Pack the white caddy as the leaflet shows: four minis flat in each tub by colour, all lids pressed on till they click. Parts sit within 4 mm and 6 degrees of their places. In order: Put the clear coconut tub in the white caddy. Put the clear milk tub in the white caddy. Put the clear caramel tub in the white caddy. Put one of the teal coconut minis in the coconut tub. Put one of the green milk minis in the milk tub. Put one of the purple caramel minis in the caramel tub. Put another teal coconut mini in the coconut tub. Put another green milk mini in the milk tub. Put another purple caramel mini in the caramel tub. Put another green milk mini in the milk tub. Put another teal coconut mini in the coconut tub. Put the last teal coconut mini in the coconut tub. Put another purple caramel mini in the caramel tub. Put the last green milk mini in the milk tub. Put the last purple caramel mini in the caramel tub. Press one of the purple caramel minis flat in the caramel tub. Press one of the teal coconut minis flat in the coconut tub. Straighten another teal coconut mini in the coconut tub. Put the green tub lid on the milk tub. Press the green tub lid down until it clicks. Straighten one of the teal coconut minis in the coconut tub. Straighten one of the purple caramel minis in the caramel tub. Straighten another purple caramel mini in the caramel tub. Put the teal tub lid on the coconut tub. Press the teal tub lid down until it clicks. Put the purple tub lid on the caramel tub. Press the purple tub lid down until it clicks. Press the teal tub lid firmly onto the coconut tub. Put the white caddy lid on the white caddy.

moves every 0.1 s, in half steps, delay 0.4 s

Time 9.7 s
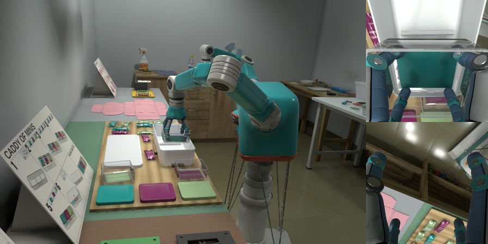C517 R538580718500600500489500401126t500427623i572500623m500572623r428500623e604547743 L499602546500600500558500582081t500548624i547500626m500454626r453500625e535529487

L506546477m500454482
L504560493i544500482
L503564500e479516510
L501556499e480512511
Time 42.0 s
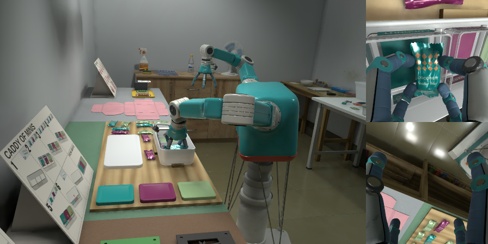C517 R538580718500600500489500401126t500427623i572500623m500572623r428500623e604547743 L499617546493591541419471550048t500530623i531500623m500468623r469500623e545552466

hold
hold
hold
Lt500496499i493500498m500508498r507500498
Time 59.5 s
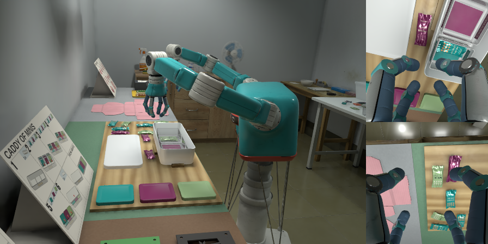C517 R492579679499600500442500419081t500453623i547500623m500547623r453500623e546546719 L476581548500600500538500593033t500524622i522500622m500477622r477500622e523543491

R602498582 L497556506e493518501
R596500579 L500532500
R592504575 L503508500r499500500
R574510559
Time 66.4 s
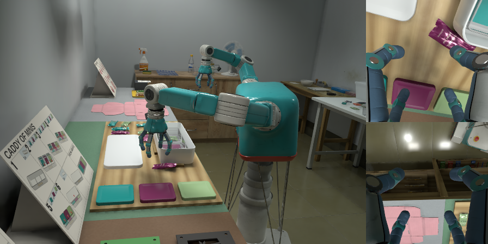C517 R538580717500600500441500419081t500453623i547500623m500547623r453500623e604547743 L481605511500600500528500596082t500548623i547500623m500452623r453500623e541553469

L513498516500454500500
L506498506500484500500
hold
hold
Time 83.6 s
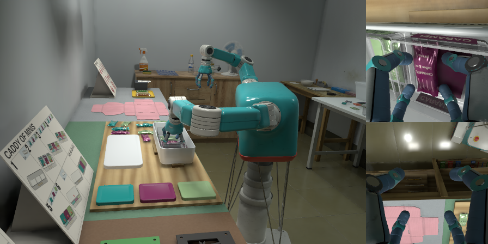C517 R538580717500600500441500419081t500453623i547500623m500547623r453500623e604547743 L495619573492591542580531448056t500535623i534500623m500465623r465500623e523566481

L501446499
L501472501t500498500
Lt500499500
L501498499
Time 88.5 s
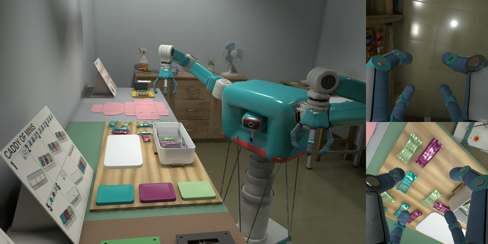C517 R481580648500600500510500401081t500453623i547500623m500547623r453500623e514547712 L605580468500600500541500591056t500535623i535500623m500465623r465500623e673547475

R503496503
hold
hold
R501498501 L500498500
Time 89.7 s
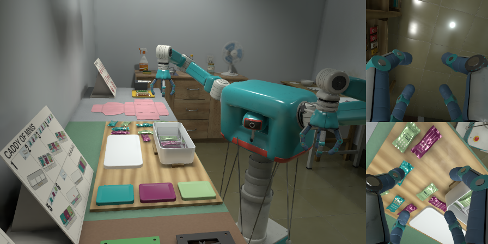C517 R478580643500600500512500401081t500453623i547500623m500547623r453500623e507547707 L610580467500600500537500593056t500535623i535500623m500465623r465500623e679547479

R453540516499550501500
R460554514499528501500
R470566510
R480574506
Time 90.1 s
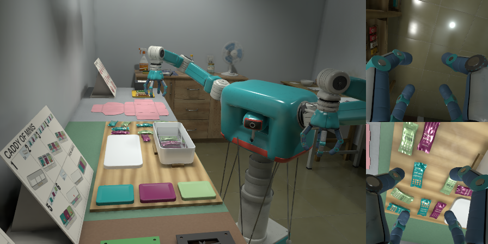C517 R467583647501600500465500406081t500453623i547500623m500547623r453500623e506548706 L611580468500600500537500593056t500535623i535500623m500465623r465500623e680547479

R490578504
R497576503
R501574501
R500566500
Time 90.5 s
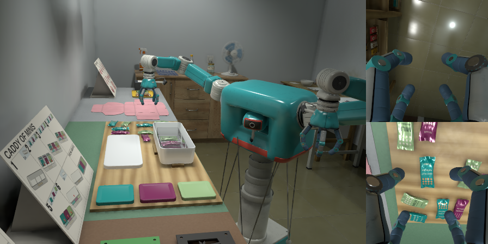C517 R458597649500600500449500414081t500453623i547500623m500547623r453500623e505549705 L610580468500600500537500593056t500535623i535500623m500465623r465500623e679547479

R500552500
R501528501
hold
hold
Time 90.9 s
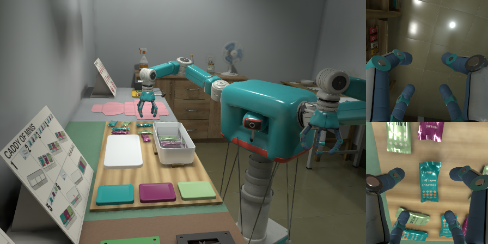C517 R458614649500600500449500414081t500453623i547500623m500547623r453500623e504551705 L610580468500600500537500593056t500535623i535500623m500465623r465500623e679547479

hold
hold
hold
R490506490501500501500
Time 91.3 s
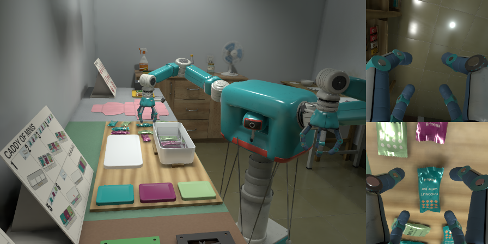C517 R458620650500600500449500414081t500453623i547500623m500547623r453500623e503553705 L610580468500600500537500593056t500535623i535500623m500465623r465500623e679547479

R482518484
R486528489
R496530499
R501526501
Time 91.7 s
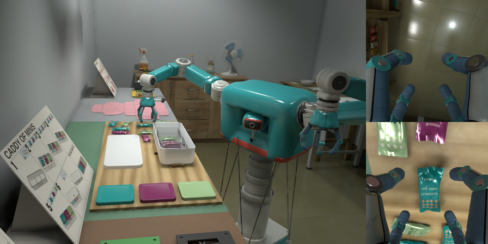C517 R457620649500600500449500414081t500453623i547500623m500547623r453500623e503553705 L610580468500600500537500593056t500535623i535500623m500465623r465500623e679547479

R501518501
R500508500
hold
hold
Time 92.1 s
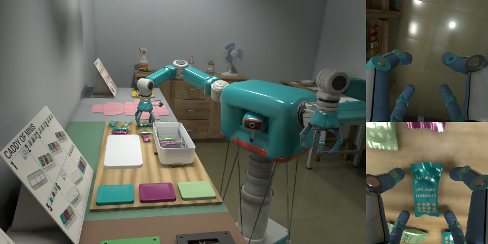C517 R455626647500600500449500414081t500453623i547500623m500547623r453500623e500555702 L610580468500600500537500593056t500535623i535500623m500465623r465500623e679547479

R500494500t500504500i495500501m500496500r504500500
R501488501t500512500i487500501m500488500r512500500
R501488501m500488500r512500500
Rt500512500i488500500m500488500r512500500
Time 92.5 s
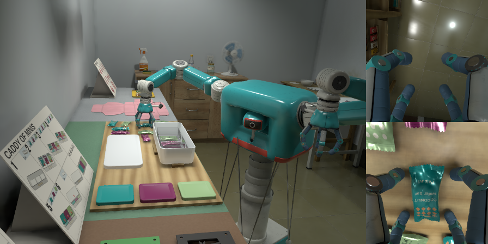C517 R455628647500600500449500414081t500453623i548500623m500547623r453500623e499555702 L610580468500600500537500593056t500535623i535500623m500465623r465500623e679547479

Rt500512500i488500500m500488500r512500500
Rt500503499i495500499m500496499r504500499
Rt500505498i491500497m500493498r507500498
hold
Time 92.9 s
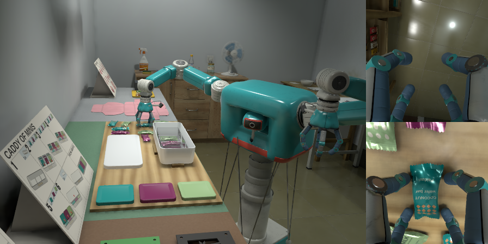C517 R455626647500600500449500414061t500463623i537500624m500538623r462500623e500555702 L610580468500600500537500593056t500535623i535500623m500465623r465500623e679547479

Rt500508498i491500497m500491498r509500498
Ri491500498r509500498
Rt500508498i490500497m500491498r511500497
Rt500508498i488500497m500490498r512500497
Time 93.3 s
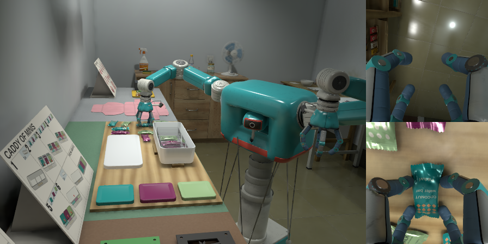C517 R455626647500600500449500414050t500468623i531500623m500532622r468500623e500555703 L610580468500600500537500593056t500535623i535500623m500465623r465500623e679547479

hold
R500494500
R501470499
R501440496
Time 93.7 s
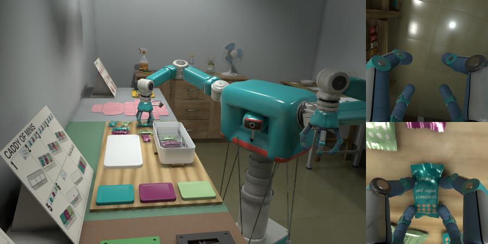C517 R455626647500600500449500414048t500470623i531500623m500531622r468500623e500555703 L610580468500600500537500593056t500535623i535500623m500465623r465500623e679547479

R507422487
R513418476
R521422456499500499500
R530432436496500499500e482488473
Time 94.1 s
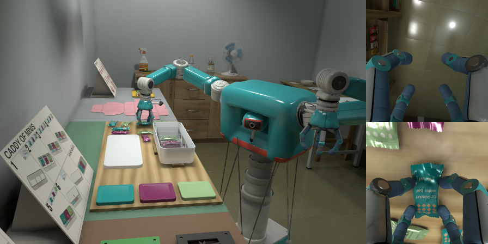C517 R455622647500600500449500414047t500470623i531500623m500531623r468500623e500555703 L610580468500600500537500593056t500535623i535500623m500465623r465500623e679547479

R540450409493502499500
R549470388490502499500
R552488380489502497500
R554494378486504497500
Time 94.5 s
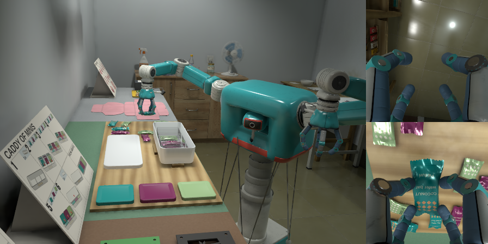C517 R458605639500600499449499414046t500470622i531500623m500531623r469500623e500552701 L610580468500600500537500593056t500535623i535500623m500465623r465500623e679547479

R554496378486504497500e463500426
R554498378486502497500
R555498377484502496500
R552498380484504496500
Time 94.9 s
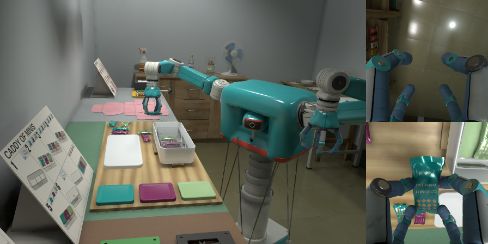C517 R468600615501600492448494415046t500470622i531500623m500531623r469500623e492552690 L610580468500600500537500593056t500535623i535500623m500465623r465500623e679547479

R552498380486504497500e480506407
R555498380486502497500e487504402
R554498378486502497500e496500397
R552502380489502497500
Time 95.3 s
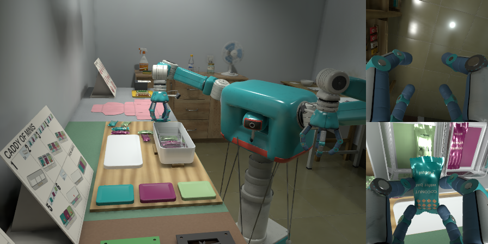C517 R480600587503598482445486417046t500470622i531500623m500531623r469500623e483553672 L610580468500600500537500593056t500535623i535500623m500465623r465500623e679547479

R552512383490502499500
R548522393490502499500
R535534422
R521542456496500499500
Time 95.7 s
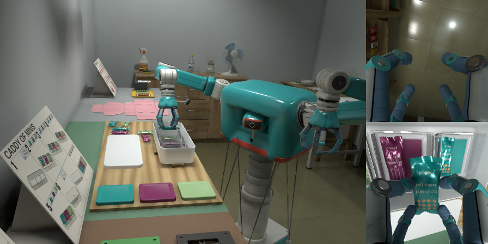C517 R491600560505596472443480420046t500470622i531500623m500531623r469500623e480553650 L610580468500600500537500593056t500535623i535500623m500465623r465500623e679547479

R508528483
hold
R501498501499500501500
hold
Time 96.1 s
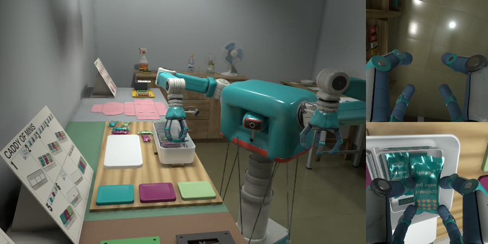C517 R500606539506595468442477422046t500470622i531500623m500531623r469500623e482557629 L610580467500600500537500593056t500535623i535500623m500465623r465500623e679547479

hold
R494500503
R492506503499500499500
R494522503
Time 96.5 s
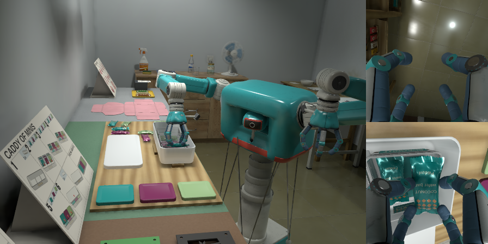C517 R501609538506594467442476422046t500470622i531500623m500531623r469500623e483560627 L610580468500600500537500593056t500535623i535500623m500465623r465500623e679547479

R497536503
R501536501e499512499
R503526500
R501512501
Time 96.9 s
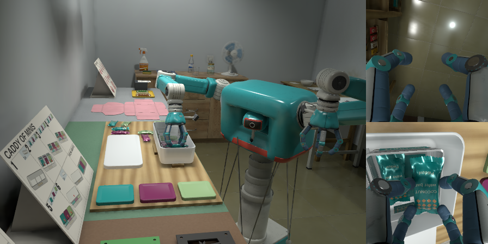C517 R500611538506594466442476422046t500470622i531500623m500531623r469500623e482560628 L610580468500600500537500593056t500535623i535500623m500465623r465500623e679547479

hold
hold
hold
Rt500506499i489500497r510500497
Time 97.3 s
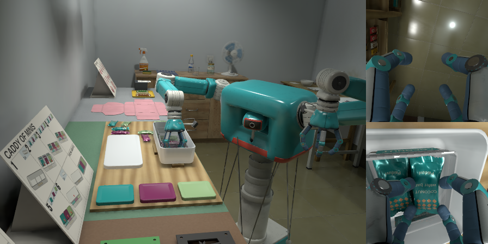C517 R499618538506594466442476422046t500470622i531500623m500531623r469500623e482563628 L610580468500600500537500593056t500535623i535500623m500465623r465500623e679547479

Rt500501500i495500499m500496499r505500499
Rt500497501i502500500m500502501r499500500
Rt500495501i504500500m500504501r497500500
Rt500495500i504500499m500505500r496500500
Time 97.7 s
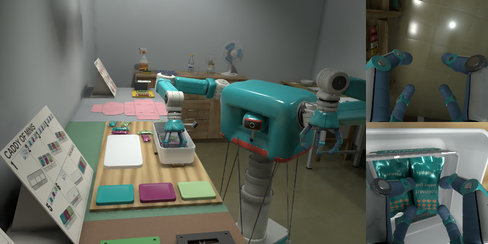C517 R499618538506594466442476422046t500470622i531500623m500531623r469500623e482564628 L610580468500600500537500593056t500535623i535500623m500465623r465500623e679547479

Rt500495500i504500499r496500500
Rt500497500i502500500m500502500
Rr498500500
R501486501
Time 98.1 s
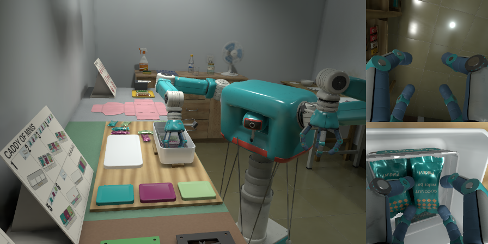C517 R499618538506594466442476422051t500468623i533500623m500533623r468500623e482564628 L610580468500600500537500593056t500535623i535500623m500465623r465500623e679547479

R501468501
R503450500
R503442500t500501500r501500500
R501454501i499500500
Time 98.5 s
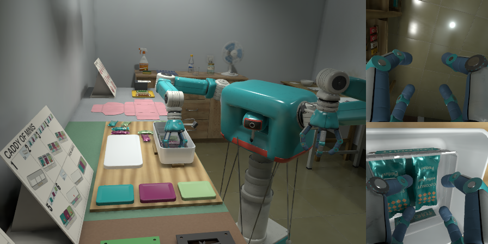C517 R499618538506594466442476422056t500465623i534500623m500535623r465500623e482564628 L610580468500600500537500593056t500535623i535500623m500465623r465500623e679547479

R499476501m500499500
hold
hold
hold
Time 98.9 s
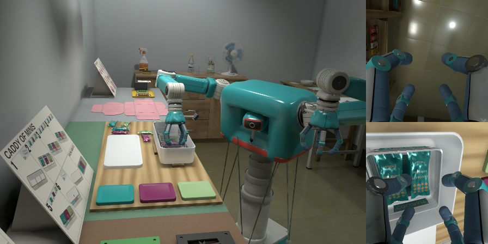C517 R500608538506594466442476422057t500464623i535500623m500535623r465500623e482560628 L610580468500600500537500593056t500535623i535500623m500465623r465500623e679547479

R510498507520500508500t500496500i504500500m500504500r496500500
R517500511542502517500
R520500511550502521500i504500500
R516502513545502520500
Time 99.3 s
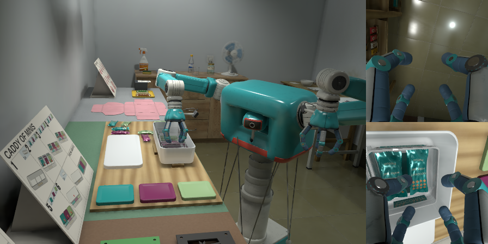C517 R499607538506594466442476422056t500465623i534500623m500535623r465500623e482558628 L610580468500600500537500593056t500535623i535500623m500465623r465500623e679547479

R508514508528502511500
R506528503e508506483
R501534501
R501534501
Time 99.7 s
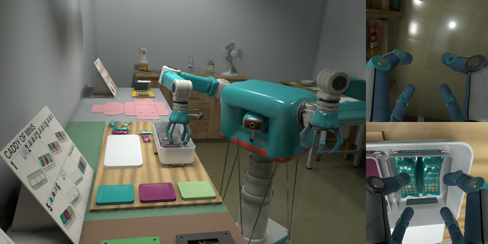C517 R502608541494600495443493418063t500461623i538500623m500538623r462500623e488554617 L610580467500600500537500593056t500535623i535500623m500465623r465500623e679547479

R501536501
R499534501
R499518501
R500504500
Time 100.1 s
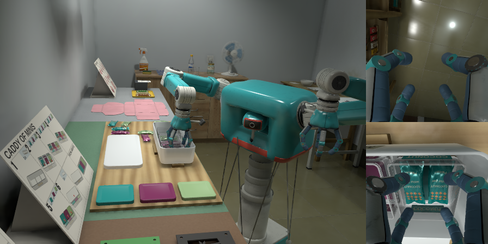C517 R503614542491600503443498418063t500461623i538500623m500538623r462500623e491554611 L610580468500600500537500593056t500535623i535500623m500465623r465500623e679547479

R497500500
hold
R497498500i501500500
R497498500
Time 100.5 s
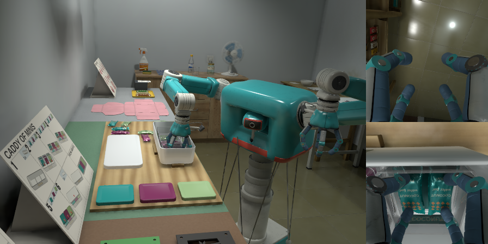C517 R502620542492600503443497418063t500461623i538500623m500538623r462500623e490558611 L610580468500600500537500593056t500535623i535500623m500465623r465500623e679547479

R497498500
R499496501
R501486501
R501474501i501500501
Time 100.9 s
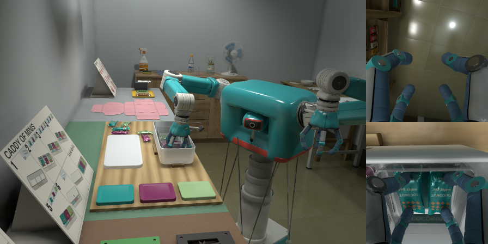C517 R502620542492600503443497418063t500461623i538500623m500538623r462500623e490558611 L610580468500600500537500593056t500535623i535500623m500465623r465500623e679547479

R500460500499500496500
R497452500497500492500i499500500
R494450500497500489500i499500500
R494454500497500489500
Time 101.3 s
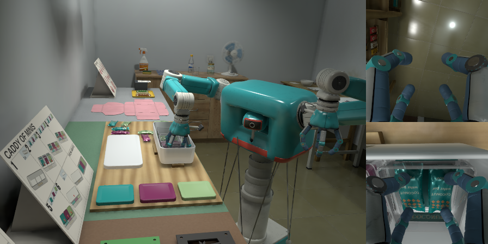C517 R502618542492600503443498418063t500461623i539500623m500538623r462500623e490558611 L610580468500600500537500593056t500535623i535500623m500465623r465500623e679547479

R496468501
R499488501499500499500
hold
hold
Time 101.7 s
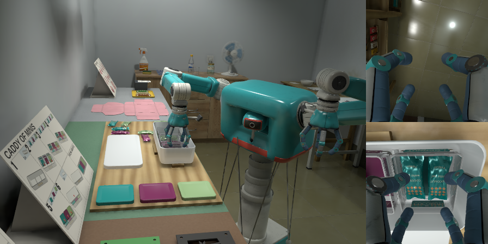C517 R501609542498600501443500418063t500461623i539500623m500538623r462500623e490555613 L610580468500600500537500593056t500535623i535500623m500465623r465500623e679547479

R486488525500492500500t500496500i504500500m500504500r495500500e490488524
R469480554500484500500t500491500i509500500m500509500r491500500
R451482583500482500500m500509500r491500500
R438490602500480500500
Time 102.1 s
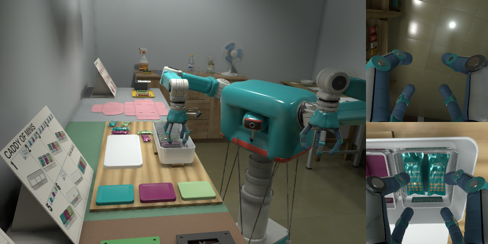C517 R500606542500600500443500418063t500461623i539500623m500538623r462500623e490554614 L610580468500600500537500593056t500535623i535500623m500465623r465500623e679547479

R431494609500474500500
R431496612501470501500e479500612
R432496613501466501500e489500610
R432496613500462500500e497502607
